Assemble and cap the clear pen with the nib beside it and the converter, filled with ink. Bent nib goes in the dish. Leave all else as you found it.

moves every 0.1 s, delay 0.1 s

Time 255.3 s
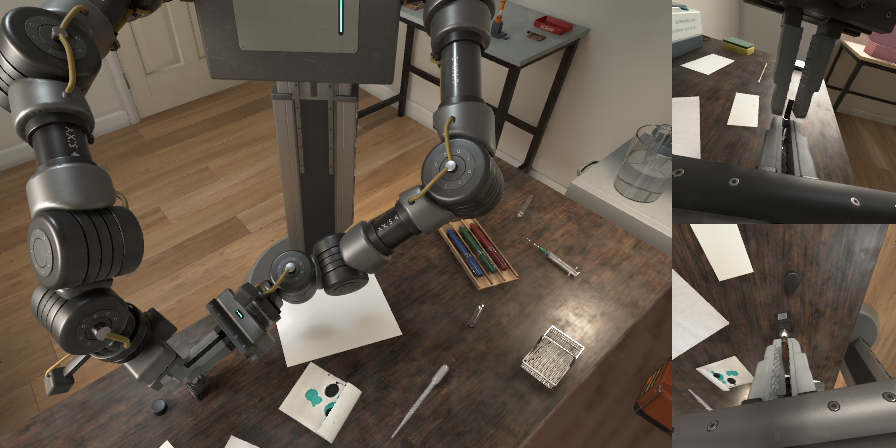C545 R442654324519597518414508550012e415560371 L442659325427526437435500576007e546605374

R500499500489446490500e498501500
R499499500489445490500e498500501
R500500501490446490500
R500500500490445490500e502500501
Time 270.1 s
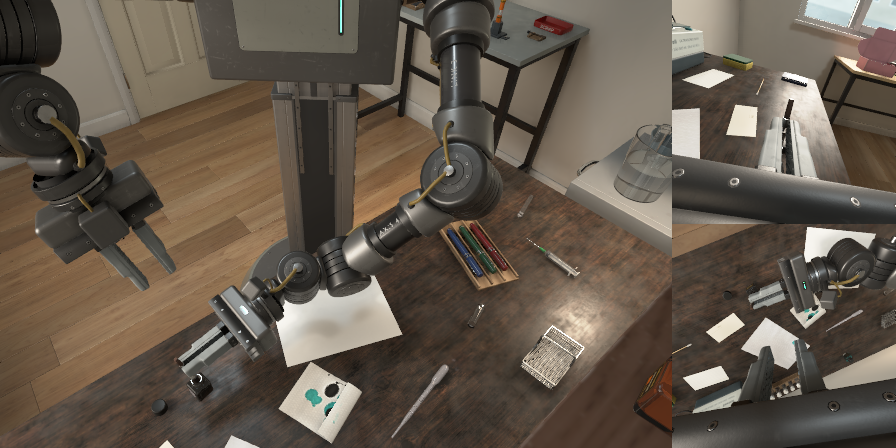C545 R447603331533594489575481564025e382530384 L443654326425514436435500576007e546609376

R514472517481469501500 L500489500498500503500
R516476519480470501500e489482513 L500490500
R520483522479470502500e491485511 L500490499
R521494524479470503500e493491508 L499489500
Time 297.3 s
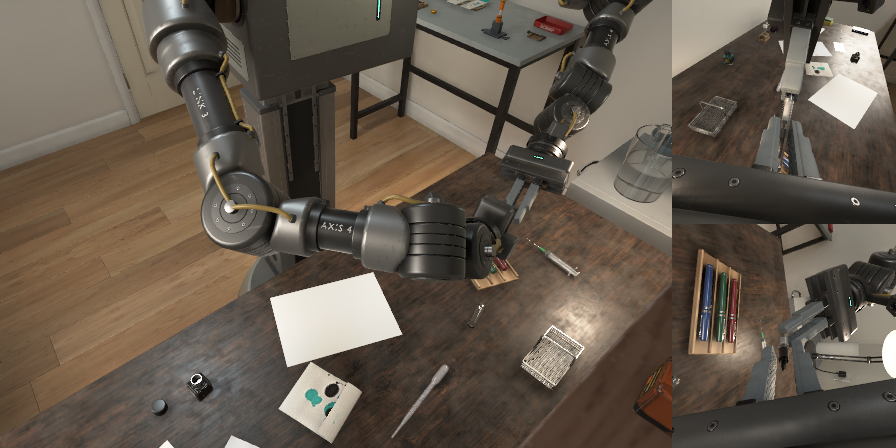C545 R570635380558545568516412545019e471602351 L575638386449543426421510560011e641580486

R500499500469474461500e495486491
R500499500468475461500
R500500500468475461500
R499500500468475461500
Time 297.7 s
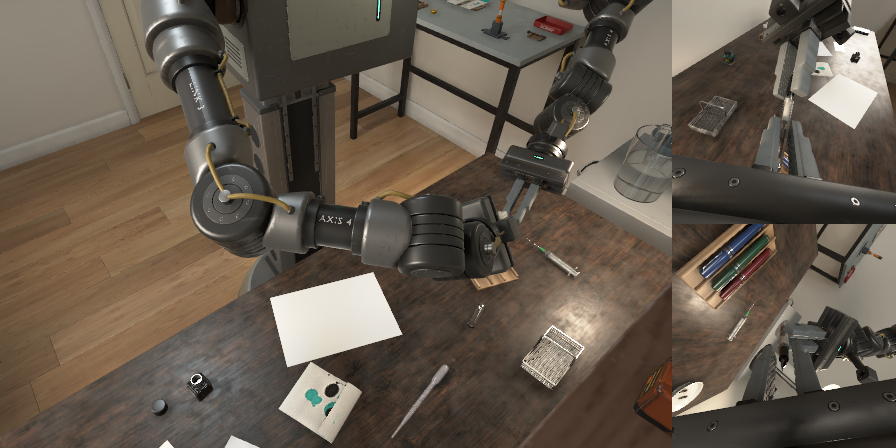C545 R570634380557545568454448572019e469596348 L575638386449543426421510560011e641580486

R499500500468475461500
R500499500469475461500
R500500500468474461500
R500500500468474461500
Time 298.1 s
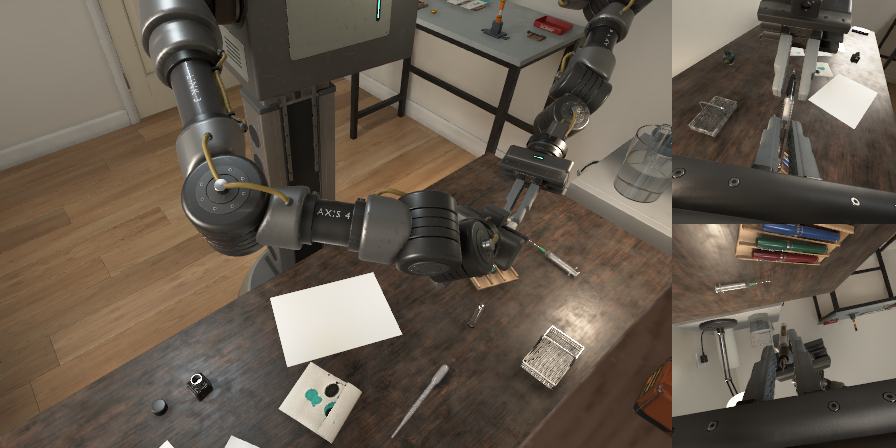C545 R570634380557545569419516557019e468592346 L575638386449543426421510560011e641580486

R500500500469475462500
R500499500468475461500
R500500500468475461500
R499500500469475461500e499484495
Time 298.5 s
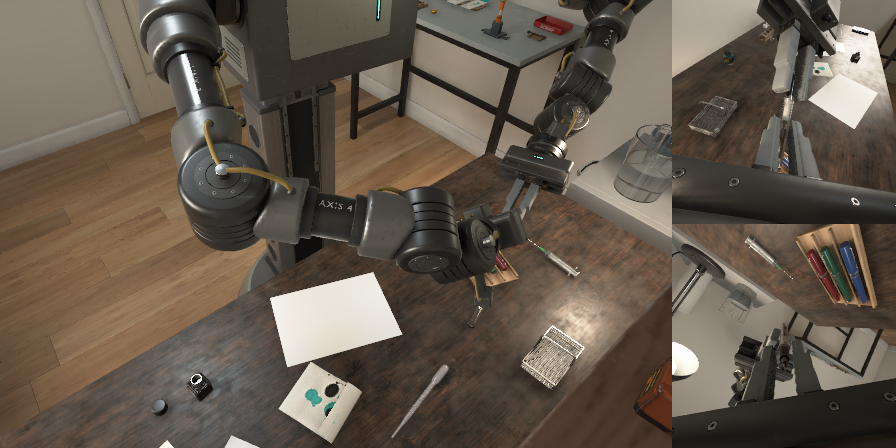C545 R570634380557545568433573508019e468586344 L575638386449543426421510560011e641580486

R499500500469475461500
R500500500469475462500
R500500500469475462500
R500499500468475461500
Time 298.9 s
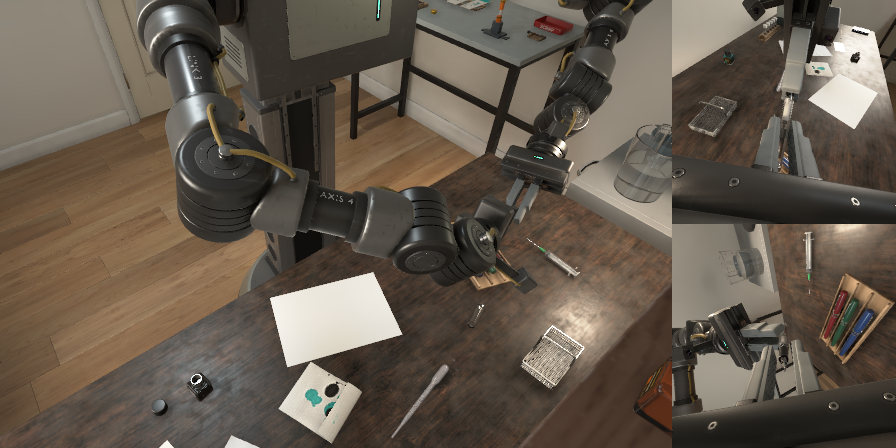C545 R570634380557545569485588455019e468580342 L575638386449543426421510560011e641580486

R500500500468475461500
R500500500469475461500
R500500500469475461500
R500500500469475461500
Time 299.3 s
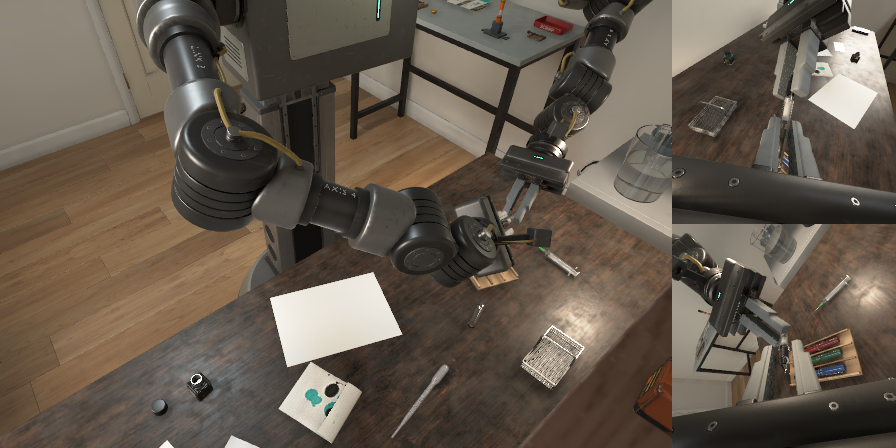C545 R570635380557545568547551428019e469575342 L575638386449543426421510560011e641580486

R500499500468474461500
R499500501468475462500
R500500500471477464500
R500500500481485476500
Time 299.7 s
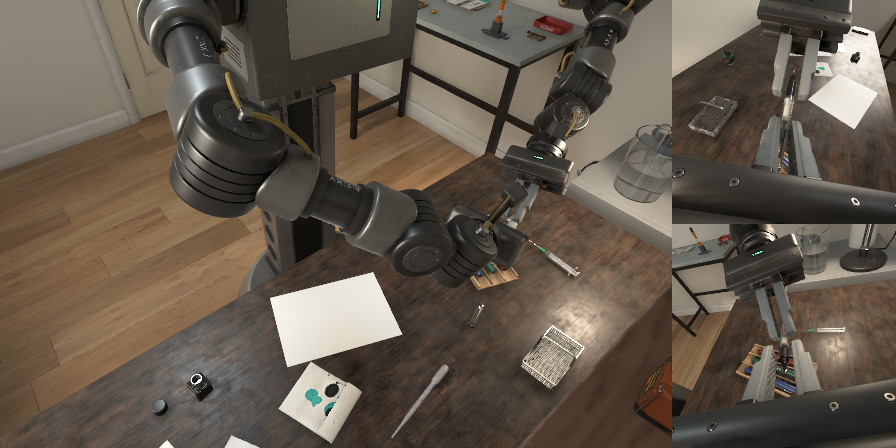C545 R570635380557545568580484443019e472570342 L575638386449543426421510560011e641580486

hold
hold
R499500500500500500481
hold
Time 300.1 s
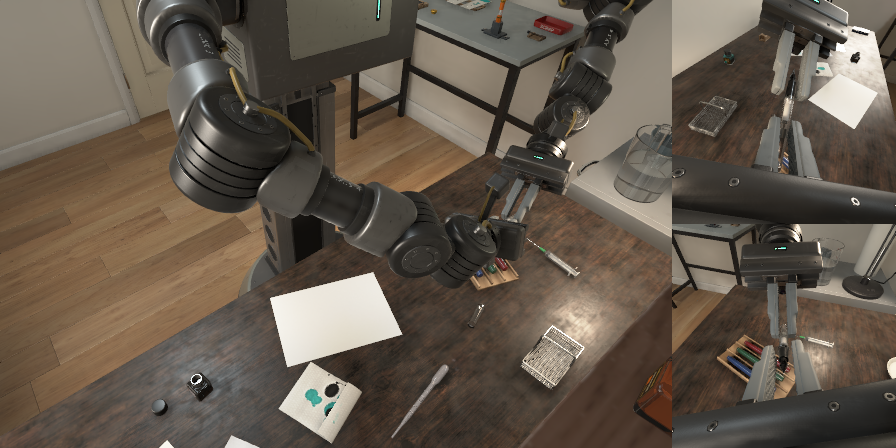C545 R570634380558545568582474449019e472569342 L575638386449543426421510560011e641580486

hold
hold
R500500500502501503500
R500500500512510516500
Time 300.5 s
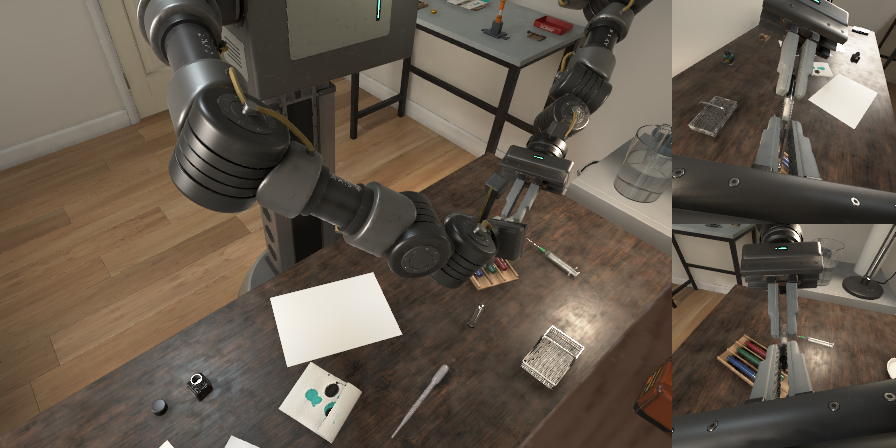C545 R570634380557545568582475448009e472569342 L575638386449543426421510560011e641580486

R500500500524519529500
R500500500531524537500
R500500500531525538500e495510500
R500500500531525539500
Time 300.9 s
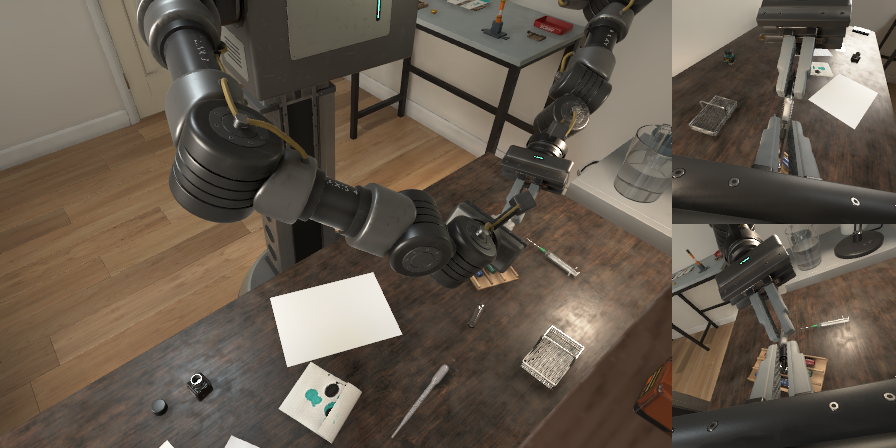C545 R570634380558545568560534427009e470573341 L575638386449544426421510560011e641580486

R500500501531525539500
R500500501532525539500
R499500500532525539500
R499500500532525539500
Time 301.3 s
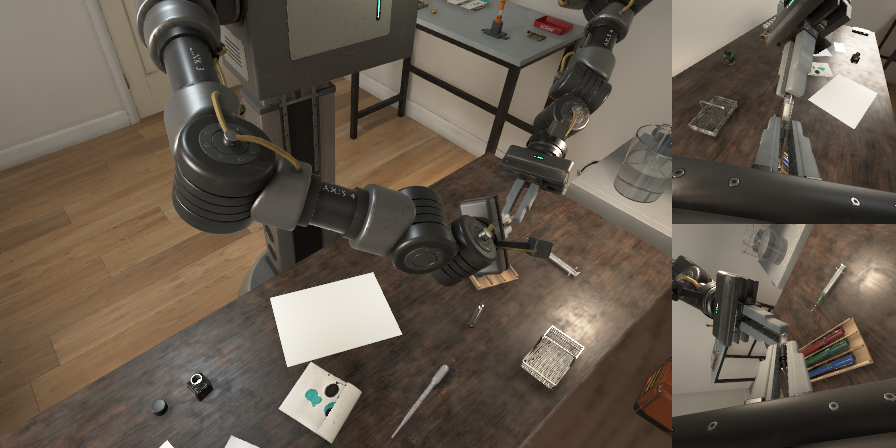C545 R570634380558545568503582443009e468579342 L575638386449543426421510560011e641580486

R499500500532525539500
R500500501532525539500
R500500501532525538500
R500500501532525538500
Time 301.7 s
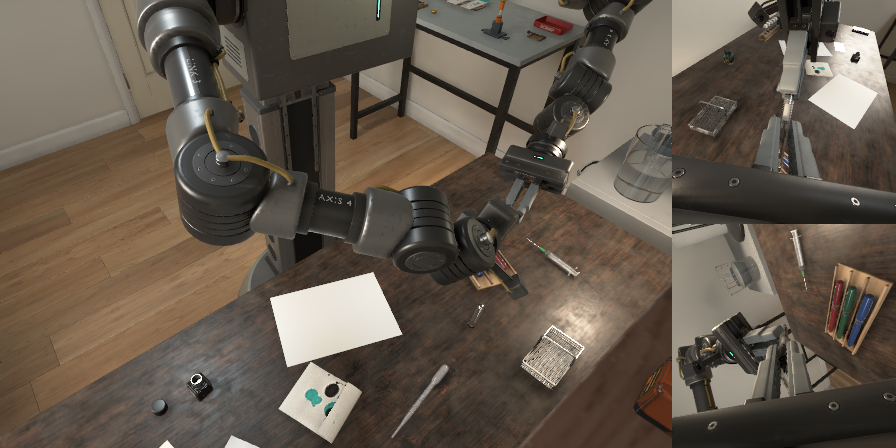C545 R570635380558545568444582493009e467585343 L575638386449544426421510560011e641580486

R500499500532525538500
R500499500532525539500e502510504
R500500501532525539500
R500500501532525538500
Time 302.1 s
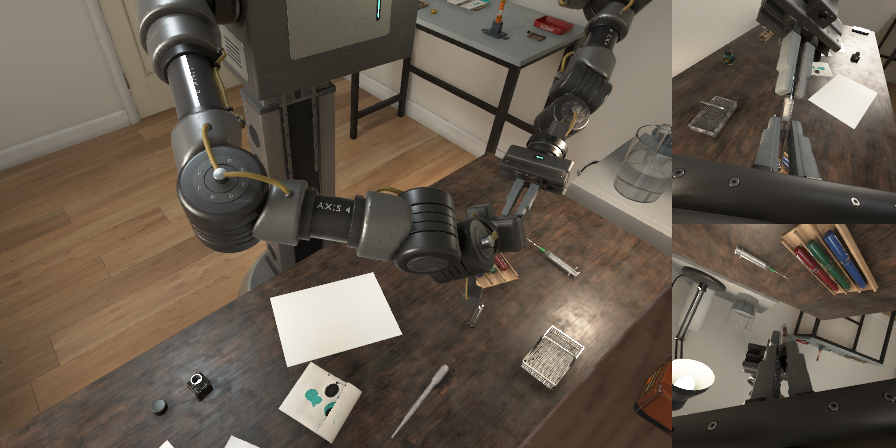C545 R570635380557546568418534547009e468590345 L575638386449543426421510560011e641580486

R500500500532525538500
R500499500532525538500
R500499500532525539500
R500499500532525538500
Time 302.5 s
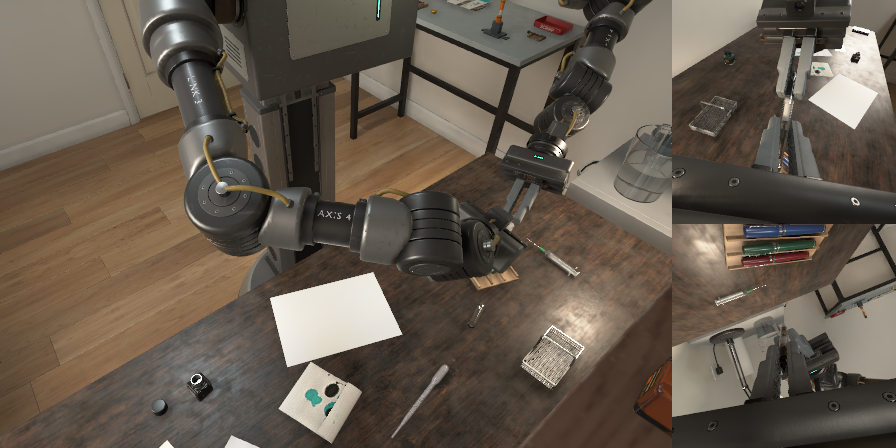C545 R570635380557546568441465573009e469595348 L575638386449543426421510560011e641580486

R500499500532526539500
R500500500532525538500
R500500500531525538500e503508505
R500500500532526538500
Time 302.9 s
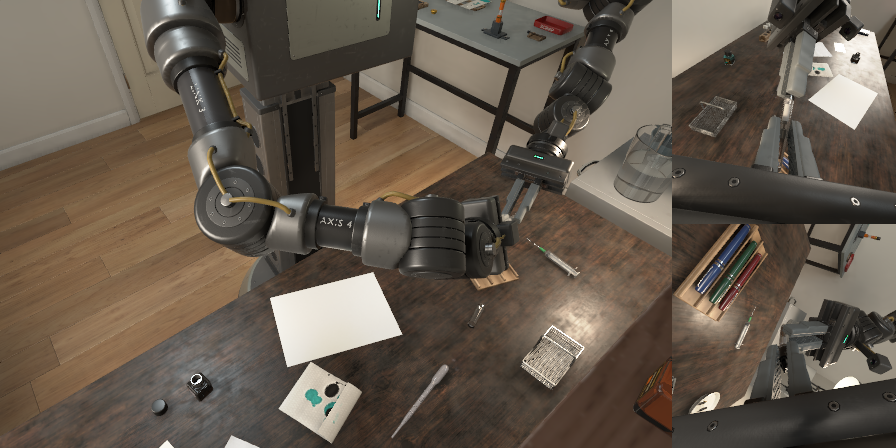C545 R570635380557545568499417556009e471600350 L575638386449543426421510560011e641580486

R500499500529524536500
R500499500519515523500
R500500500508506509500
hold
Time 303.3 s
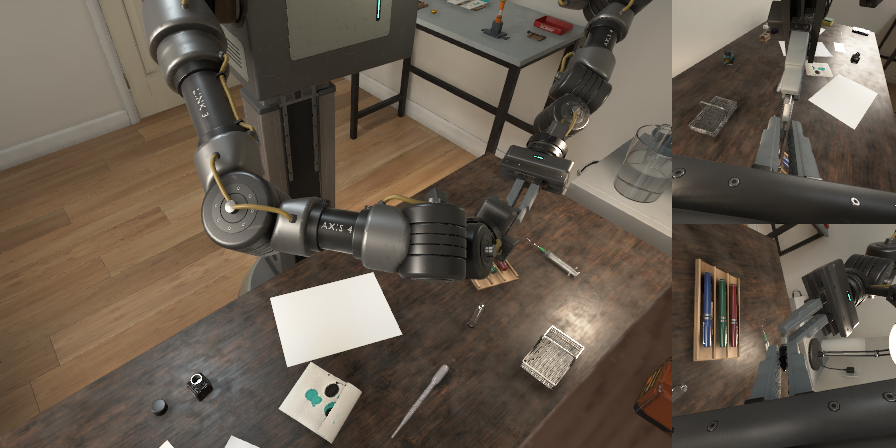C545 R570635380557545569538411527009e472602352 L575638386449543426421510560011e641580486

hold
R500499499500500500500
hold
hold
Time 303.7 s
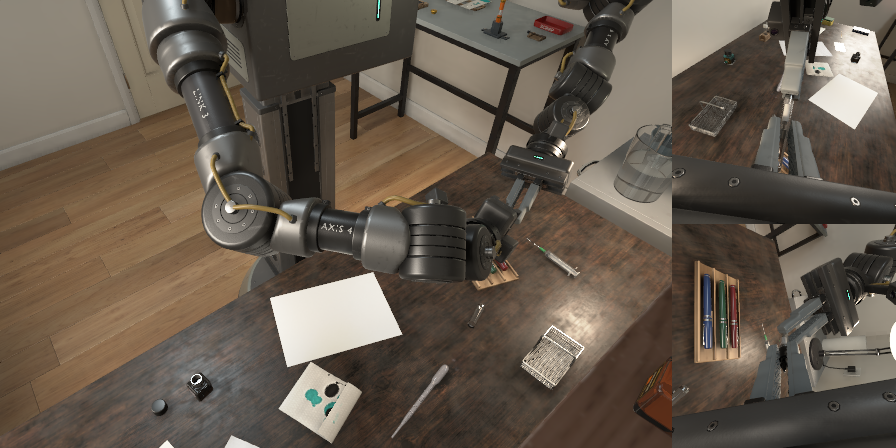C545 R570634380557545569538411526009e472602352 L575638386449543426421510560011e641580486

R500500500500500500510
hold
hold
hold
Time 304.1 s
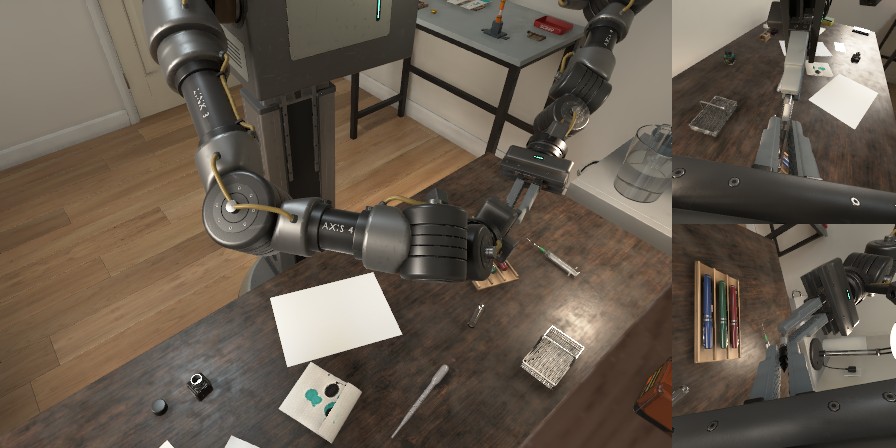C545 R570634380557545569538411526019e472602352 L575638386449543426421510560011e641580486

hold
hold
R500500500493495492500
R500500500481486477500
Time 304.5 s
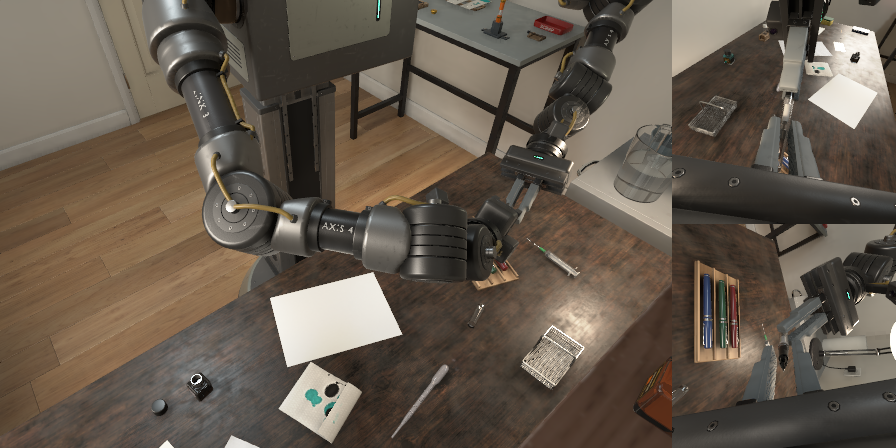C545 R570635380557545569535411530019e472602352 L575638386449543426421510560011e641580486

R499499500472478466500
R499500501469475462500
R500500501469474461500
R500500500468475461500
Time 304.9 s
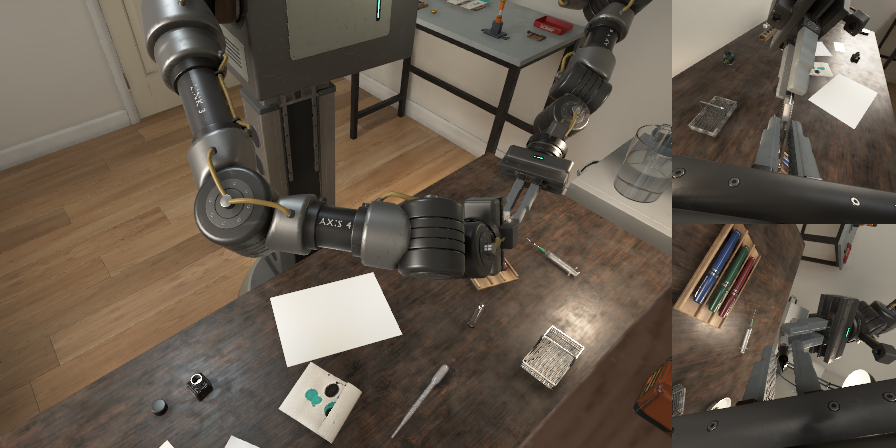C545 R570634380557545569476429566019e470599349 L575638386449543426421510560011e641580486

R500500500468475461500
R500499500469475462500
R500500500469475461500e497485492
R500500500468475461500
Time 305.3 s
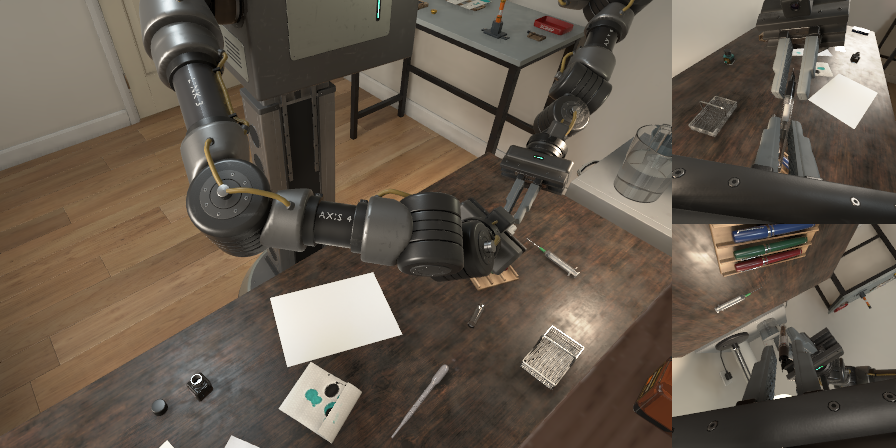C545 R570634380557545568428488568019e469594347 L575638386449543426421510560011e641580486

R499500500468475461500
R499499500468475461500
R499499500468475461500
R500500500468475462500
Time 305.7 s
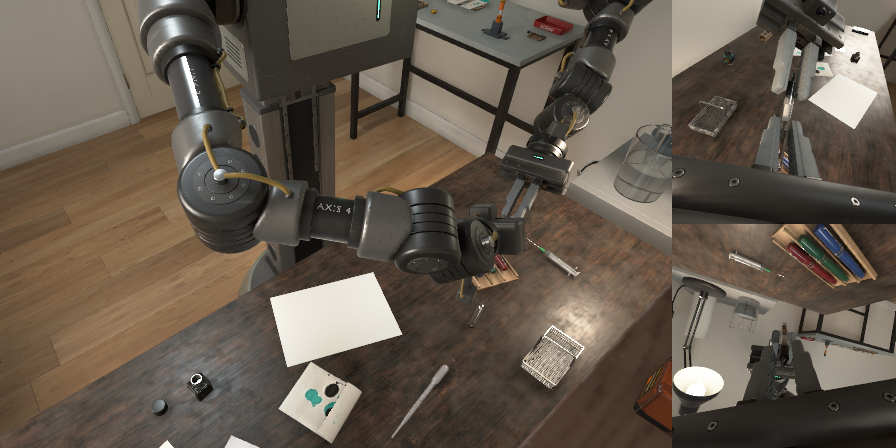C545 R570634380558545568422556529019e467588344 L575638386449543426421510560011e641580486

R500500499469475462500
R500500500469474461500
R500500500469475461500
R500500500468475461500
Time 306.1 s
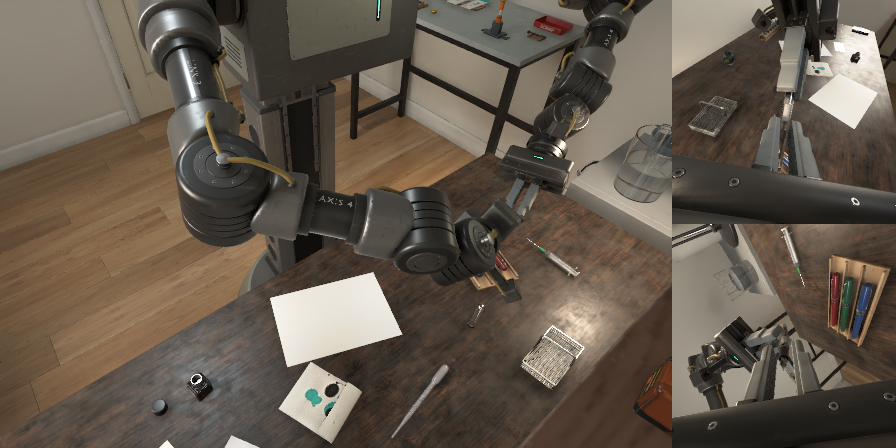C545 R570634380557545569462589473019e468583343 L575638386449543426421510560011e641580486

R499500500468475461500
R500500500468475461500
R500500500469475461500
R500500500469475461500
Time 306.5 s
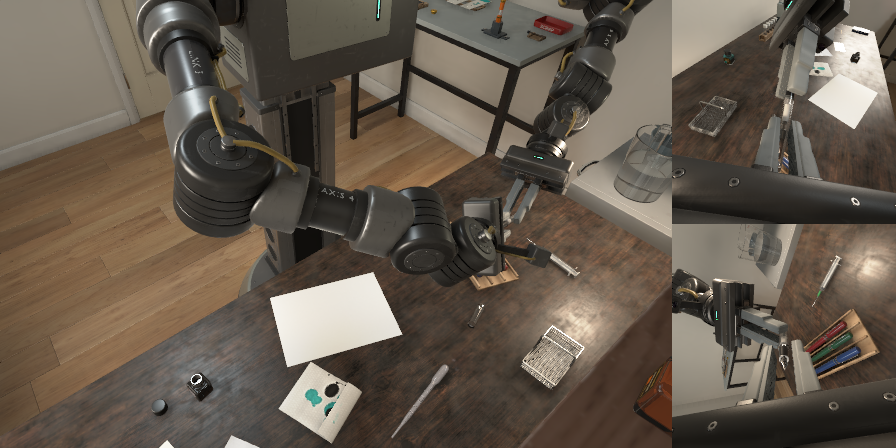C545 R570635380558545568525570433019e469577342 L575638386449543426421510560011e641580486

R500500500468475462500e506483499
R500500501468475461500
R500499500468475461500
R500500500469474461500
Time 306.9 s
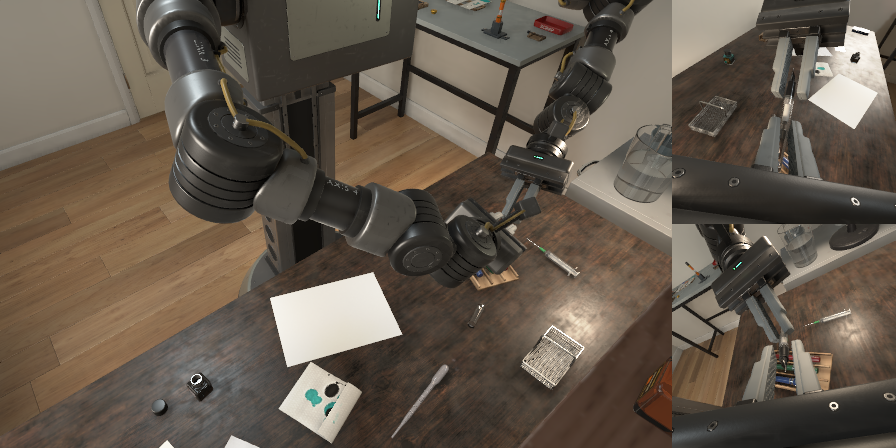C545 R570635380558545568573509432019e471571341 L575638386449543426421510560011e641580486

R500499500475480470500
R500500500487489484500
hold
R499501500500500500500
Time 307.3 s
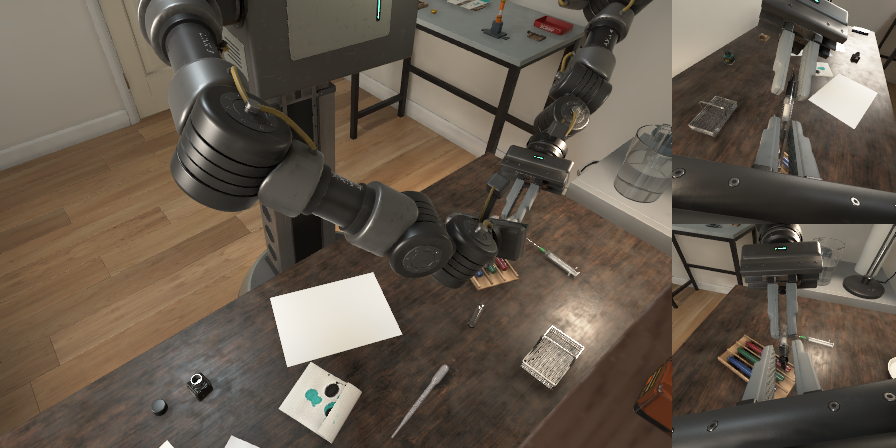C545 R570634380557545569582474449019e472569342 L575638386449543426421510560011e641580486

R499500500500501500481
hold
hold
hold
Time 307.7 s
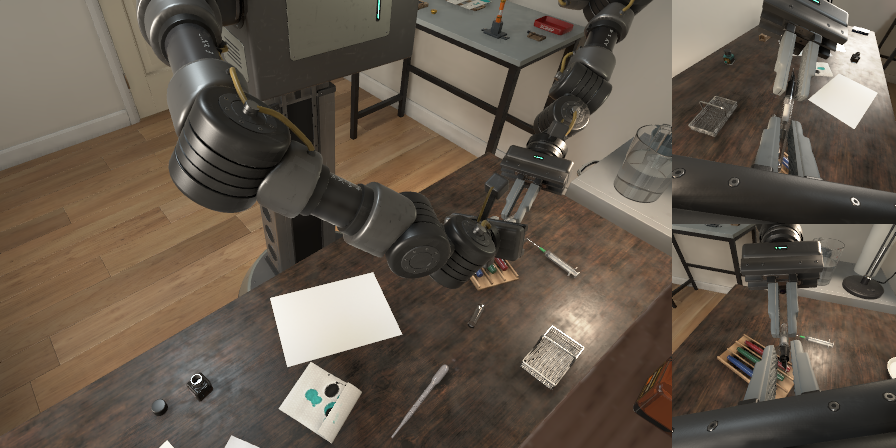C545 R570634380558545568582474448010e472569342 L575638386449543426421510560011e641580486

hold
hold
R500500500507505509500
R500500500519514523500
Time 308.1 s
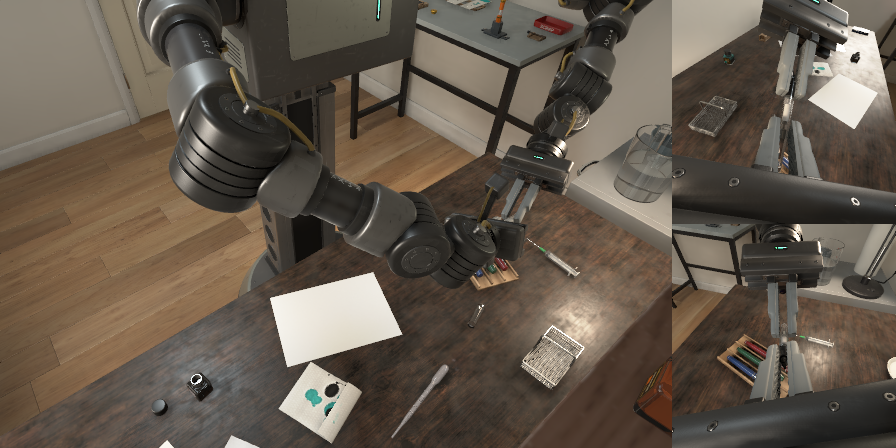C545 R570634380557545568581479446009e472569342 L575638386449543426421510560011e641580486

R500500500528522534500
R500500500531525538500
R500500500531525539500
R500500500531525539500
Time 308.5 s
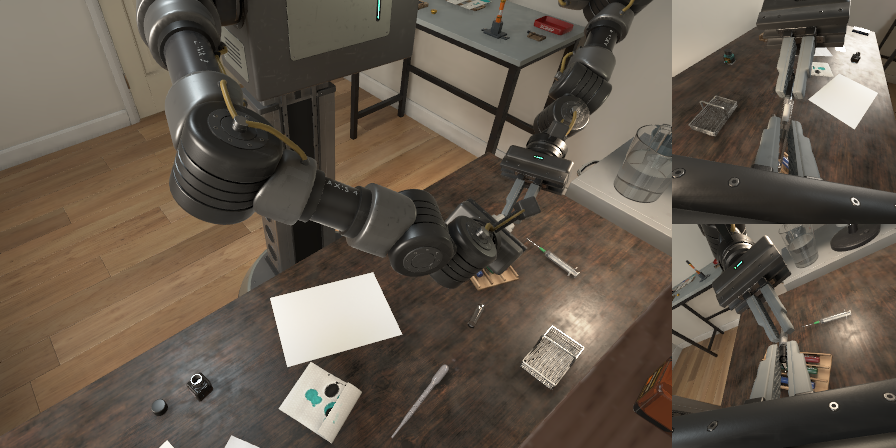C545 R570634380557545568554541427009e470574341 L575638386449543426421510560011e641580486

R500500500532526539500
R500500500532526539500e496511501
R499500500531525538500
R500499500531525538500
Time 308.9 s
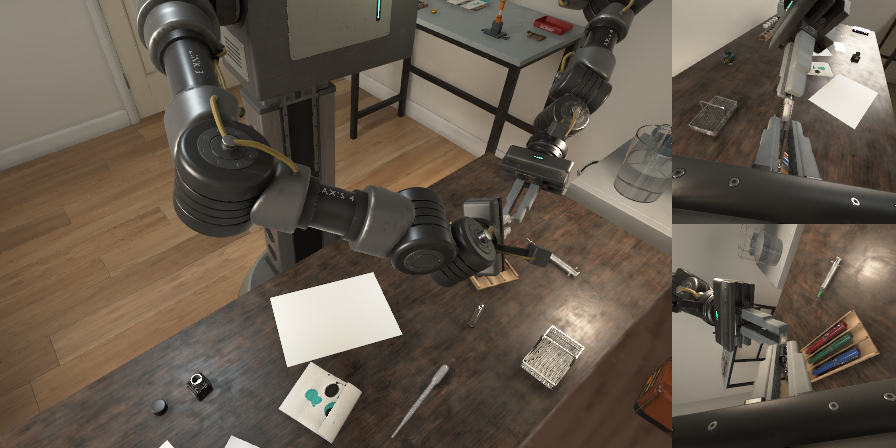C545 R570634380558545568495585448009e468579342 L575638386449543426421510560011e641580486

R500500501532525539500
R500500500532525539500
R500500500532525539500
R500500500532525539500
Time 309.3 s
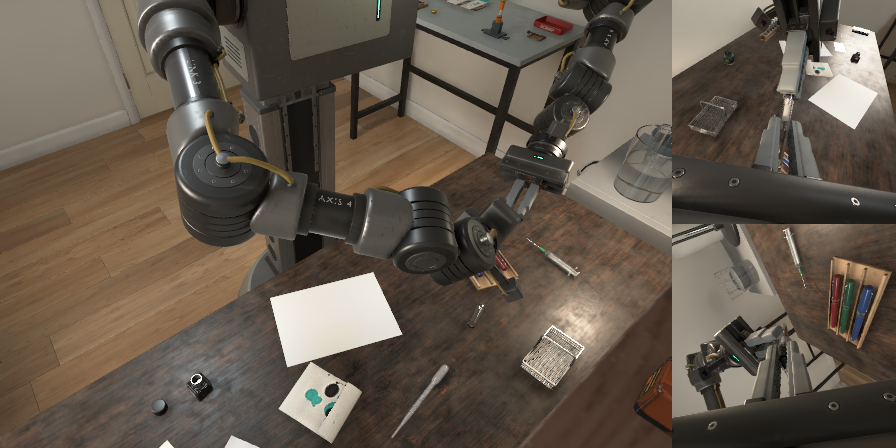C545 R570635380558545568438578501009e467585343 L575638386449543426421510560011e641580486

R500499500531525538500
R500499500532525539500
R500500500532525539500
R500500500531525538500
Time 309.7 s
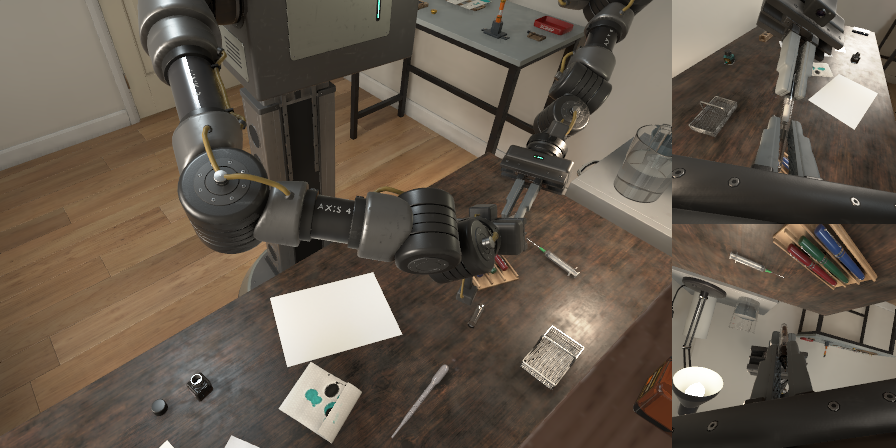C545 R570634380557545568418525552009e468591345 L575638386449543426421510560011e641580486

R500500500531525538500
R500499500532525538500
R500499500532525539500e503508505
R500500500532525539500
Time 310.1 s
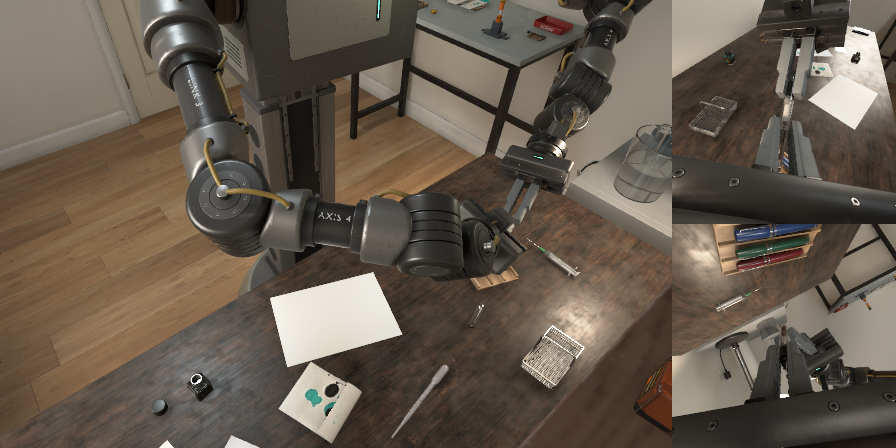C545 R570635380557545568447457573009e469596348 L575638386449543426421510560011e641580486

R500499500532525539500
R500500500531525538500
R500499500531525538500
R500500500532526538500
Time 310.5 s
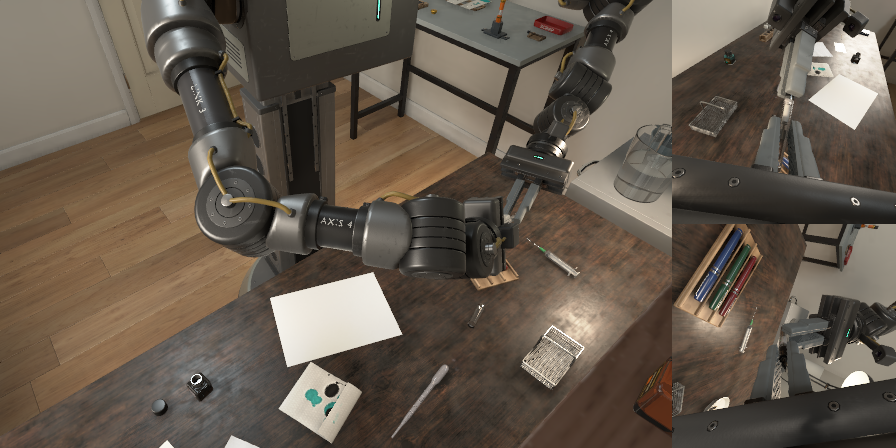C545 R570634380557545568507414551009e471600351 L575638386449543426421510560011e641580486

R500500500525520531500
R500500500513510516500
hold
R499499500501501500500
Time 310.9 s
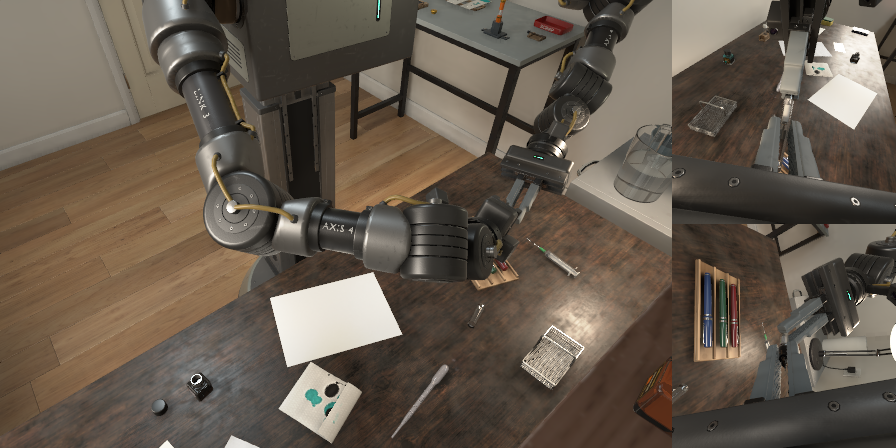C545 R570635380557545568538412527009e472603352 L575638386449543426421509560011e641580486

R499499500
L500500500500500499500
hold
hold
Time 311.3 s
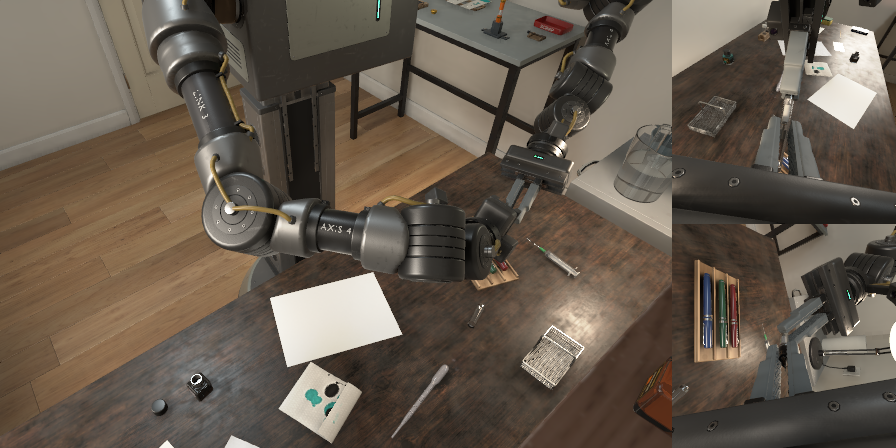C545 R570634380558545568538411527009e472603352 L575638386448544426421510561011e641580486

R500500500500500501515
hold
hold
hold
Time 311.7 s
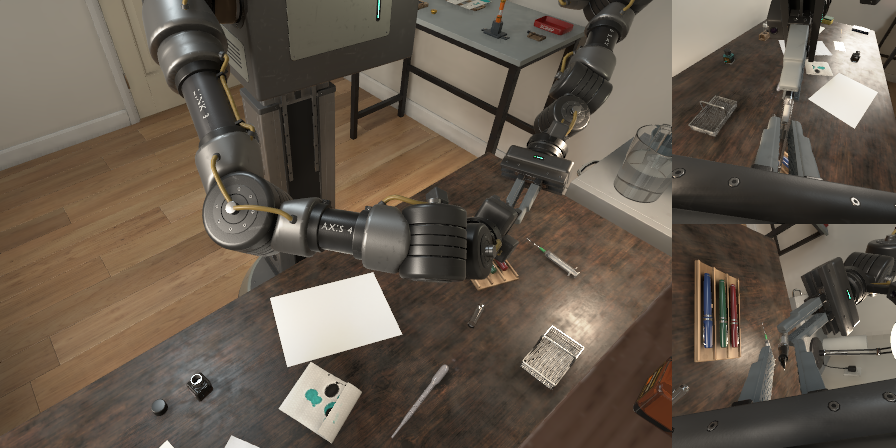C545 R570635380557546568539412527024e472603352 L575638386449544426421510560011e641580486

hold
hold
R493494492
R486488483499499499500
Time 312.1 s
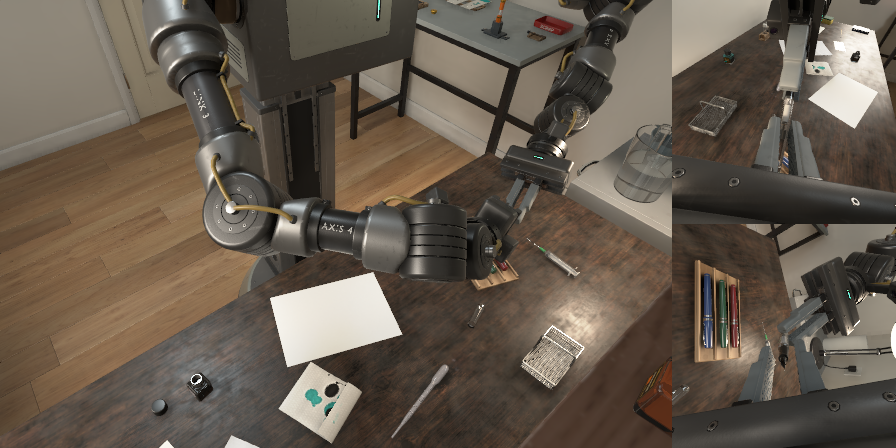C545 R569634379557546568539412527024e471602352 L576638386449544426421510560011e641580486

R479483474492495496500e482474481
R477483472484490492506e482465478
R479489473477485489500e488463481
R485500478474482488500
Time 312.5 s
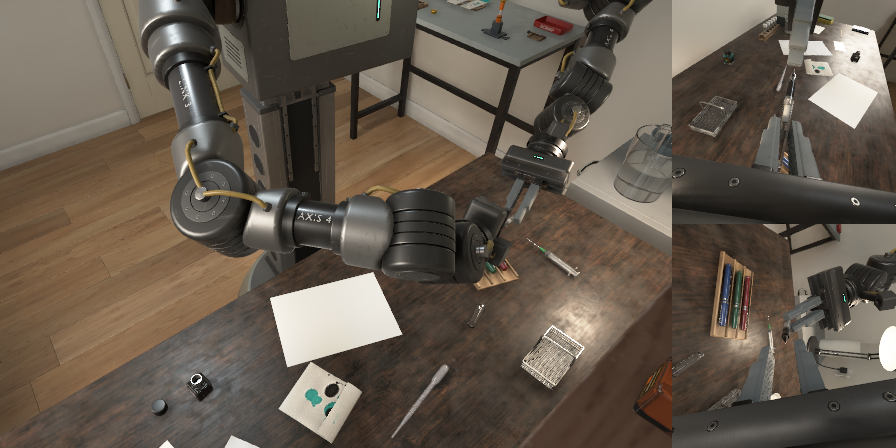C545 R560628368554553565526416548030e465591344 L575638386449544426421510561011e641580486

R494511484472480488500
R501519490473478489500
R504523494474477490500
R505524495474476490500
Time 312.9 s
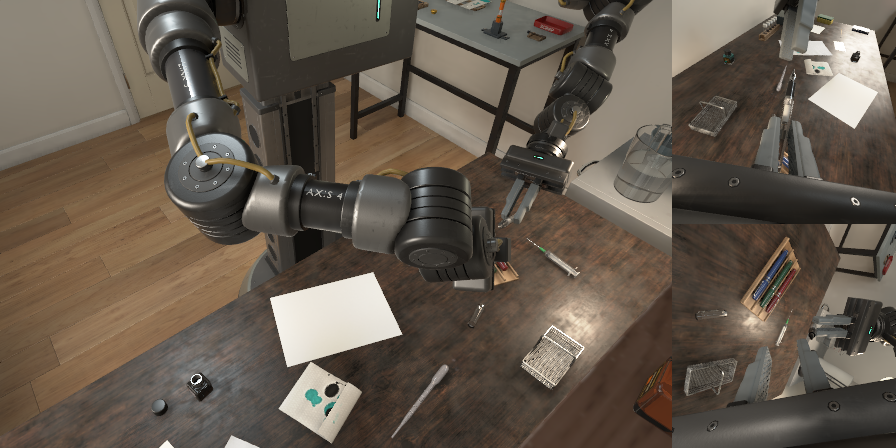C545 R560634363545569557495439579030e470582343 L575638386449544426421510560011e641580486

R505524496474474491500
R505524496476473492500
R505523496477472493500
R505525497478472494500
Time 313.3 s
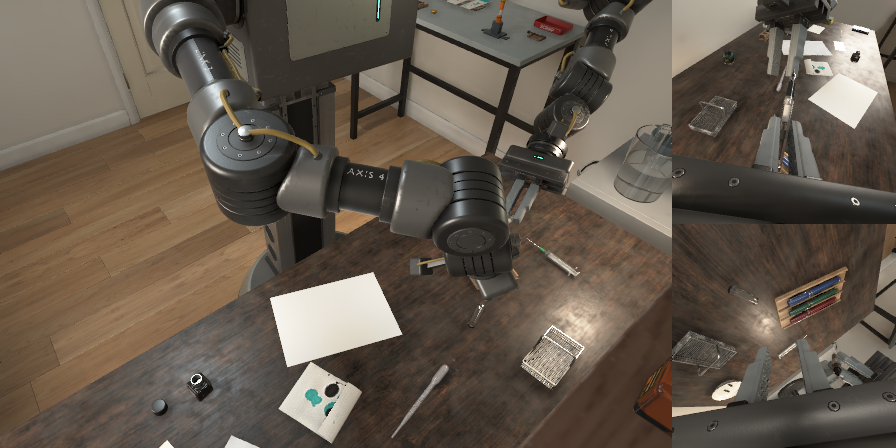C545 R562644362534582546457470585030e479576346 L575638386449544426421510560011e641580486

R504526498479471495500
R504528499480471496500
R503529501482472498500
R502530503485476499500
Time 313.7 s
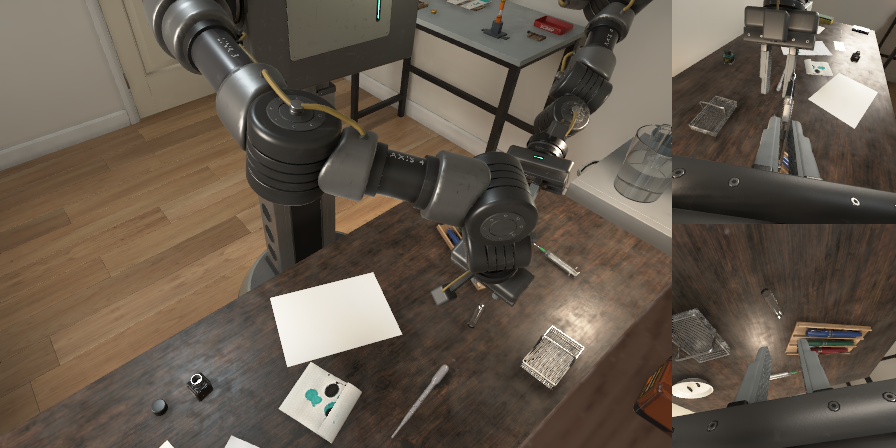C545 R563656361523592533425495565030e490574351 L575638386449544426421510560011e641580486

R502527503491486499500
R501523503
R500513501
R500505500500500500500
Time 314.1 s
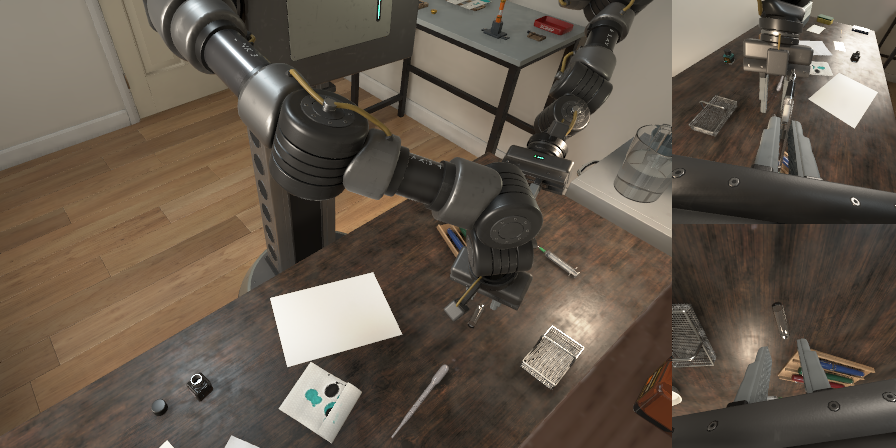C545 R564665362519594528417500556030e494577355 L575638386449544426421510560011e641580486

hold
R500499501
hold
hold
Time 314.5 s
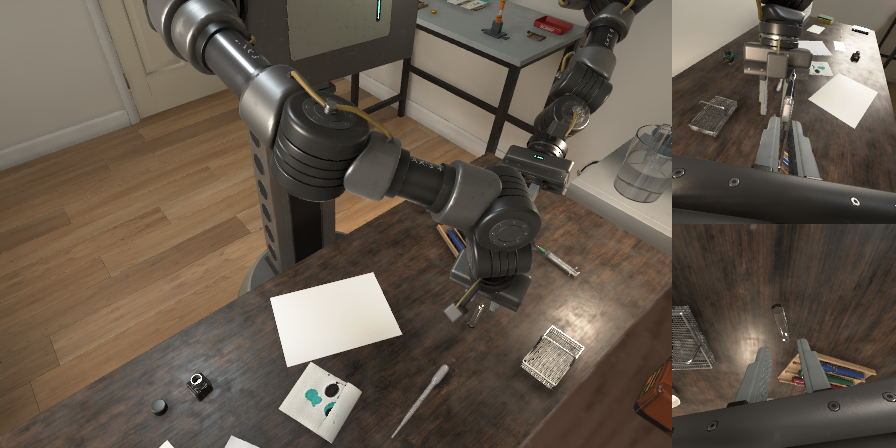C545 R564665362519594528417500555030e494577355 L576638386449544426421510560011e641580486

R500510501
R501519502
R501523503
R501520502
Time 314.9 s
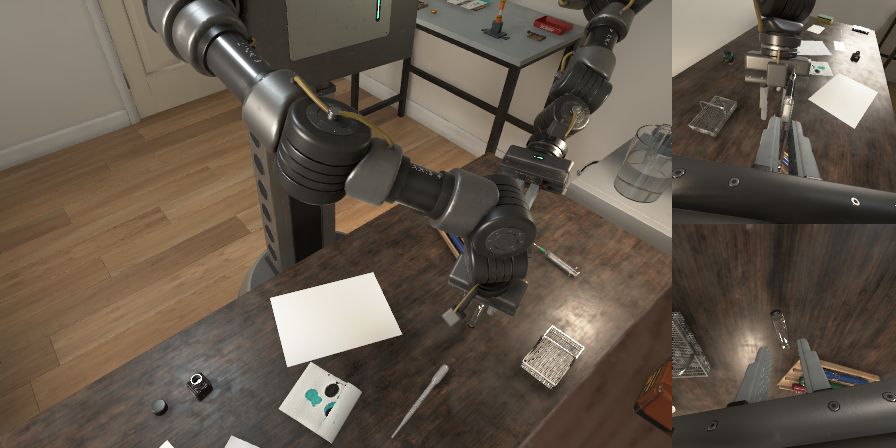C545 R564671363519594529417500555030e495581357 L575638386449544426421510560011e641580486

R501516502
R501511502
R500506500
R500502500
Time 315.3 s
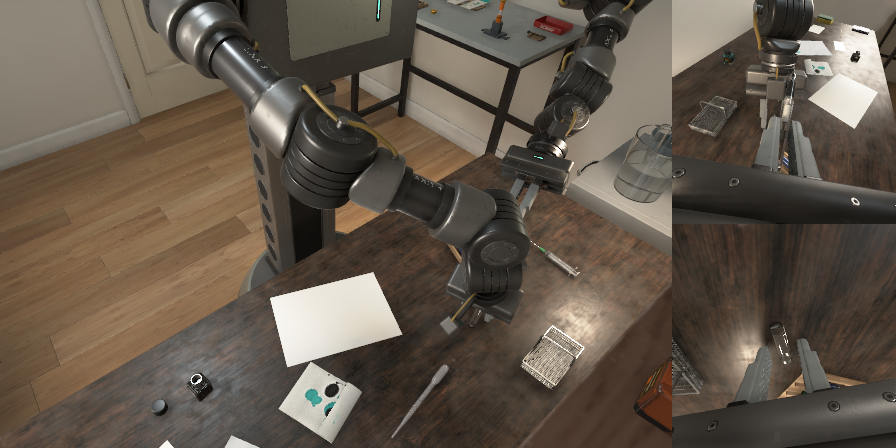C545 R565676363519594529417500555030e497584359 L575638386449544426421510560011e641580486

hold
hold
hold
R499500500500500500470
